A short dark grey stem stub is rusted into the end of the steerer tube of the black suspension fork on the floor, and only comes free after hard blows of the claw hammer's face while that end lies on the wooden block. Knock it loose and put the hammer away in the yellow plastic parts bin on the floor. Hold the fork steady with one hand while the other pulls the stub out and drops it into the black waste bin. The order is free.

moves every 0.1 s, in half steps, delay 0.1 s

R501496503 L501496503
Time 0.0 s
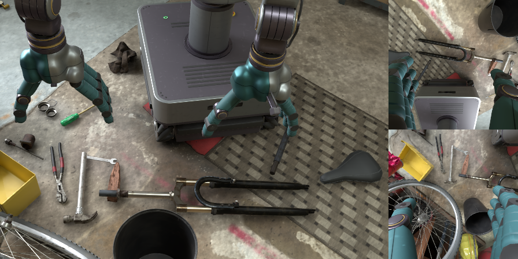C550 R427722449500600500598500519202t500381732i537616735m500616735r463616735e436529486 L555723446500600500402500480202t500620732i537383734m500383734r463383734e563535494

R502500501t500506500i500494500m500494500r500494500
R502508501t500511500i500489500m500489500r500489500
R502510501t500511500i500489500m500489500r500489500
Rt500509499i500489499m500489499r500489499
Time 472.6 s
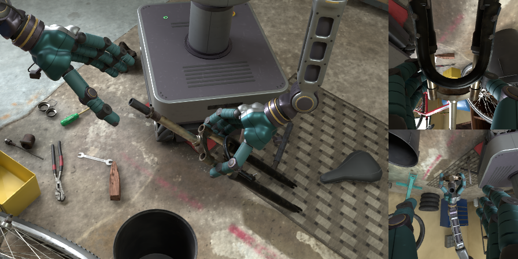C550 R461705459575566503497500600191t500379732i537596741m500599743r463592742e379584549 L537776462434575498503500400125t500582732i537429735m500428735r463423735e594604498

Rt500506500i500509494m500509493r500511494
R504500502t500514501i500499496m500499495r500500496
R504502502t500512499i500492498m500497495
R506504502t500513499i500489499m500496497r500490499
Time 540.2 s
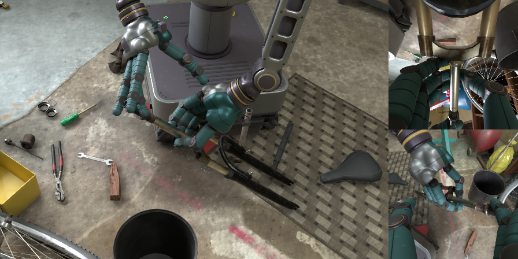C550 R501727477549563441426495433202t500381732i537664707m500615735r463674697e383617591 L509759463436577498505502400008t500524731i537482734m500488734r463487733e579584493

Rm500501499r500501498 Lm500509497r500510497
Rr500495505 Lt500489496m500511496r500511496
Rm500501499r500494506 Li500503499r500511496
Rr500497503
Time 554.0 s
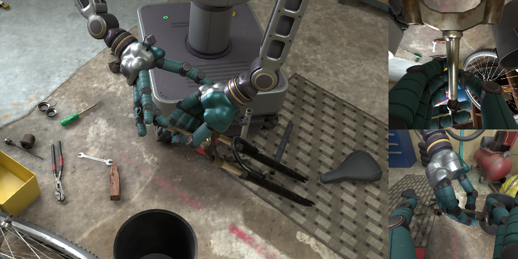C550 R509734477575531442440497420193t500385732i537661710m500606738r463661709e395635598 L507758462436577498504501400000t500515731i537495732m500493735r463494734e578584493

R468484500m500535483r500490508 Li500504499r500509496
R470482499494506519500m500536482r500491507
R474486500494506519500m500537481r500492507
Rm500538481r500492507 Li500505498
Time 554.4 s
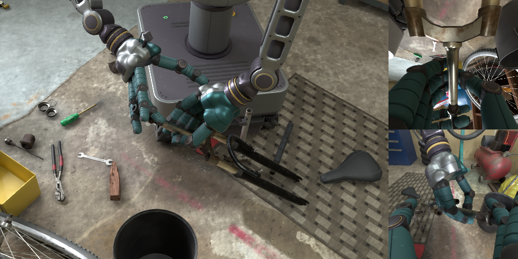C550 R505732477575533442440496420194t500385732i537661710m500607737r463661709e392631598 L506758463436577498504501400000t500515731i537494733m500493735r463495734e578584493

Rm500538481r500492507
Rm500539480r500490508
Rm500540480r500490508 Li500504498
Rm500540480r500490509
Rm500540480
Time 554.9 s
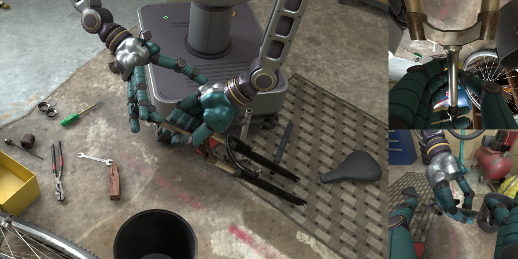C550 R505731477575533443441495420196t500385732i537661710m500609736r463664707e391630597 L506758462436577498504501400000t500515731i537494733m500493735r463495734e578584493

Rm500539479r500490509
Rm500539479r500490509
R479494498494508519500r500490509
R475492498494508521500m500541478
R470490499495506524500r500489510
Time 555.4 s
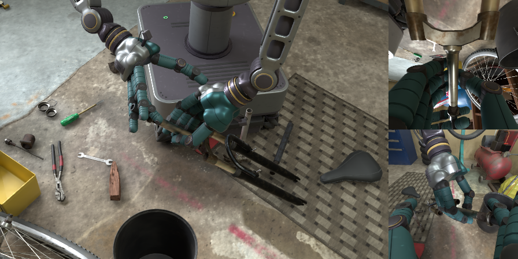C550 R505731477575534443441495420197t500384732i537661710m500609736r463669702e391630597 L506758462436577498504501400000t500515731i537494733m500493735r463495734e578584493

R468490500494506526500m500542477r500488510
R468490498494506526500m500543477
R468490500494508526500r500487511
R470490499m500545476
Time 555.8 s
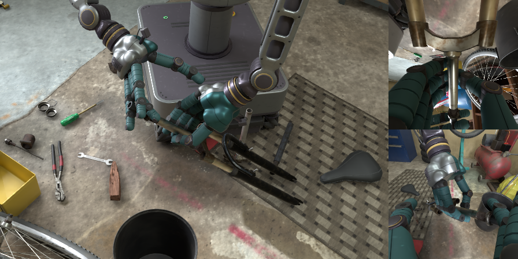C550 R502730477574536443442493419196t500384732i537661710m500608736r463669702e389627597 L506758463436576498504501400000t500516731i537493733m500493735r463495734e578584493

Rm500546475r500486511
Rm500548474r500486511
Rm500549474r500486512
Rm500549473r500486511
Rm500550473r500487510
Rr500488509
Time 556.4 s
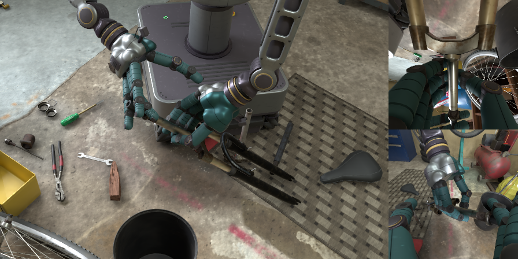C550 R502729477574536443441493419196t500384732i537661710m500608737r463668703e388626597 L506758463436576498505501400000t500515731i537493733m500493735r463495734e578584493

Rr500489509
R478498500495508524500r500491506
Rr500488508
Rm500541475r500488508
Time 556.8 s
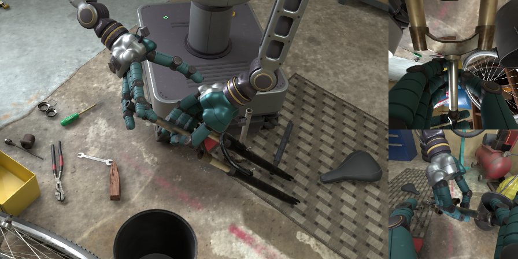C550 R502729478574537444442493419202t500384732i537661710m500616734r463664705e388625596 L506758462435576498505501400000t500516731i537493733m500493735r463495734e578584493

Rm500540476r500488509 Li500506497
R475494498m500540476r500491507
R470492499495508524500r500493506
R467490497494508526500m500541476
R466490499493510527500
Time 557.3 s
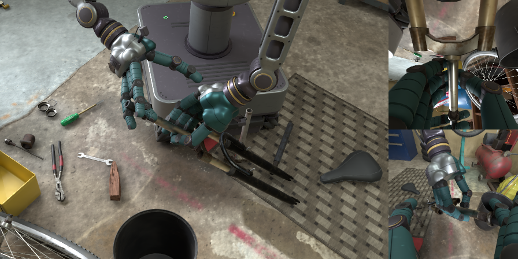C550 R501729477574537445443492418201t500384732i537661710m500613735r463660708e387624595 L506758462435576498505501400000t500516731i537493733m500493735r463495734e578584493

R468492500r500492508
R466492499494510526500
R467494497r500490509
Rr500489510
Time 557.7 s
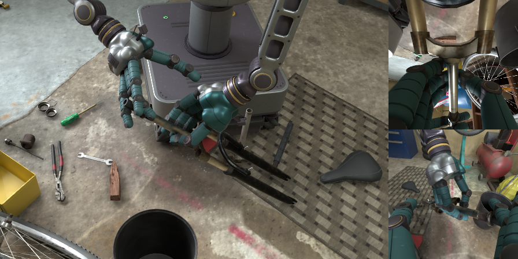C550 R500728478574539445444492418200t500384732i537661710m500612735r463664706e385621594 L505757462435576498505501400000t500516731i537493733m500493735r463495734e578584493

Rr500489510
hold
Rm500544476r500490509
Rr500488510
Rm500545476r500488511
Rm500545475r500487511
hold
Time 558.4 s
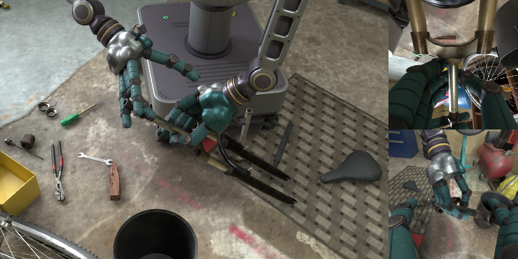C550 R499727478574539446444492417199t500385732i537661710m500612735r463667704e385620593 L505758462435576498505501400000t500516731i537493733m500493734r463495734e578584493

R473496498m500546474r500489510
R473496498493512527500m500549473r500489510
R470496499m500550472r500488510
R466496499492510529500
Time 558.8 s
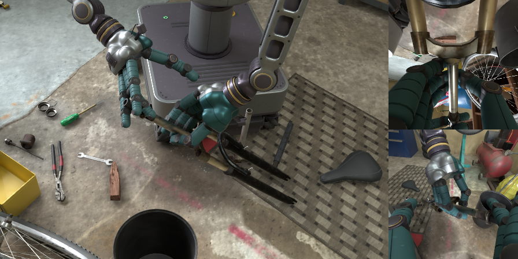C550 R499727477574540446444491418195t500385732i537661710m500607737r463666705e385620593 L505757462435576498505501400000t500516731i537493733m500493734r463495734e578584493

R464494498492510531500m500551472r500489510
R464494498r500487511
R467494497r500488510
R468494498490512529500m500553471r500489508
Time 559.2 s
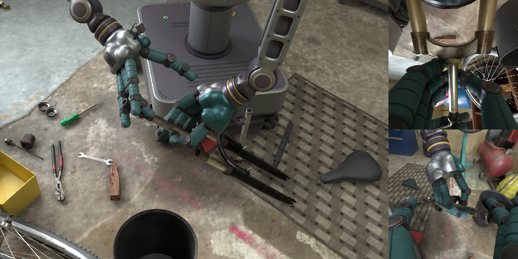C550 R497727478574541447445491417193t500385732i537661710m500606737r463662709e383618592 L504757462435576498505501400000t500516731i537493733m500493734r463495734e578584493

hold
hold
Rr500491506
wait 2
R470490499m500552471r500494505
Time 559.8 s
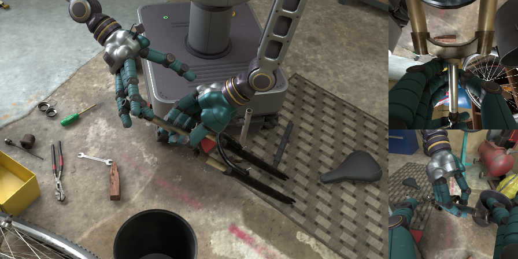C550 R497727478574542447445491417194t500385732i537661710m500607737r463657712e383617591 L504757462435576498505501400000t500516731i537493733m500494734r463495734e577584493

R466490499r500495504
R464488498490514529500r500496504
R462488497r500496504
R462488497488514530500r500496504
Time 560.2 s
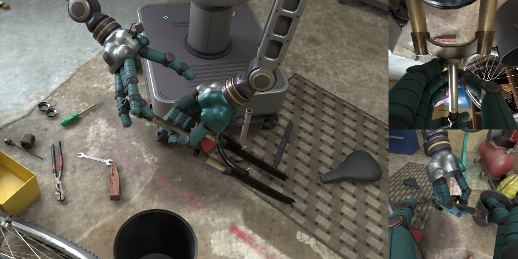C550 R496727478574543448446491416194t500385732i537661710m500607737r463658711e382615590 L504757462435576498505502400000t500516731i537493733m500494735r463495734e577584493

R462488497r500496503
Rr500498502
Rr500499501
Rr500501500
